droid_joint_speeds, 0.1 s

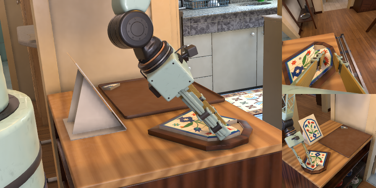R joints -46 57 137 -141 48 28, 586 341 53, 62 -4 -79, -25 -96 -15, 39. Torso joints 180. Camera 151 -516 439, 26 92 -29, 95 -29 -7

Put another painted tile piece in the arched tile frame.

[-0.02, 0.00, -0.02, 0.06, -0.03, -0.05, 0.69, 0.000]
